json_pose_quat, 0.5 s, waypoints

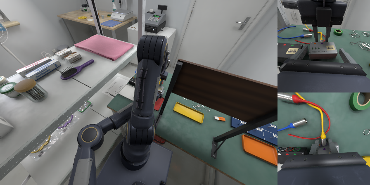R 99 -651 39, -4 -6 -100, -100 -2 4, 32. L 96 -583 43, -10 -93 -36, -99 11 0, 110. Camera 3 -73 619, 27 -57 -78, -90 -43 0
{"right": {"position": [0.099, -0.651, 0.039], "rotation": [0.035, 0.715, -0.698, 0.007], "gripper": 0.032}, "left": {"position": [0.096, -0.583, 0.043], "rotation": [0.423, 0.552, -0.612, 0.378], "gripper": 0.110}}

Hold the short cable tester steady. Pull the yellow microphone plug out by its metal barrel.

{"right": {"position": [0.099, -0.652, 0.025], "rotation": [0.035, 0.715, -0.698, 0.008]}, "left": {"position": [0.096, -0.590, 0.031], "rotation": [0.423, 0.551, -0.612, 0.378]}}
